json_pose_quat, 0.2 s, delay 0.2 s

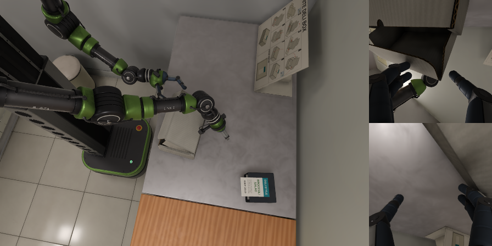R 707 -16 65, 17 17 -97, -69 72 0, 109, tips 0 -64 145, 12 63 147, -12 63 147. L 499 77 160, 82 -57 5, 57 82 2, 75, tips 0 46 146, 12 -48 146, -12 -45 147. Base. Camera 625 -376 1084, -7 33 -94, 99 15 -2
{"right": {"position": [0.707, -0.016, 0.065], "rotation": [0.114, -0.371, 0.920, 0.046], "gripper": 0.109, "thumb": [0.000, -0.064, 0.145], "index": [0.012, 0.063, 0.147], "middle": [-0.012, 0.063, 0.147]}, "left": {"position": [0.499, 0.077, 0.160], "rotation": [0.692, 0.214, 0.656, -0.212], "gripper": 0.075, "thumb": [0.000, 0.046, 0.146], "index": [0.012, -0.048, 0.146], "middle": [-0.012, -0.045, 0.147]}, "base": [0.000, 0.000, 0.000]}

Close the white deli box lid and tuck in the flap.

{"right": {"position": [0.706, -0.016, 0.064], "rotation": [0.114, -0.373, 0.920, 0.046], "gripper": 0.112, "index": [0.012, 0.067, 0.145]}, "left": {"position": [0.508, 0.071, 0.167], "rotation": [0.635, 0.355, 0.678, -0.107], "gripper": 0.077, "thumb": [0.000, 0.048, 0.146], "middle": [-0.012, -0.046, 0.147]}}
